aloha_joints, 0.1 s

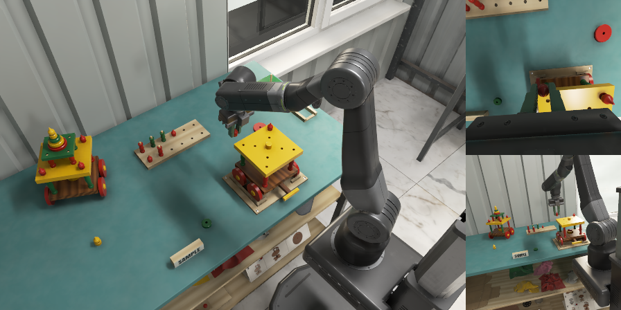R joints -17 29 84 -3 61 21, 562 72 216, 11 -1 -99, -6 -100 0, 19. Torso joints 446. Base. Camera -104 663 1131, 49 -43 -76, -66 -75 0
[-0.289, 0.511, 1.469, -0.045, 1.059, 0.372, 0.17, 0.446, 0.000, 0.000, 0.000]

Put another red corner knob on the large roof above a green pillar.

[-0.304, 0.437, 1.550, -0.046, 1.062, 0.388, 0.09, 0.446, 0.000, 0.000, 0.000]
